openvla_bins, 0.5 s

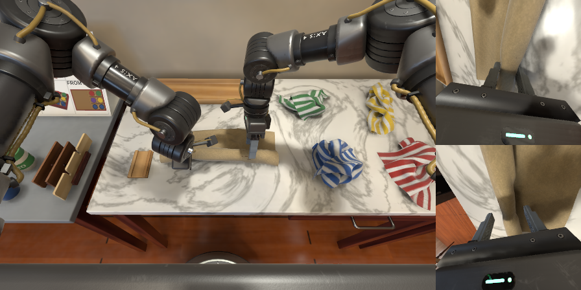R 105 8 634, 0 80 60, 1 -60 80, 64. L -98 28 649, 0 16 99, -2 99 -16, 35. Base. Head 0 54. Camera 1395, 0 -58 -81

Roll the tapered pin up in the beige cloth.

128 134 124 196 128 128 148 128 128 128 128 128 128 75 128 128 128 128 128
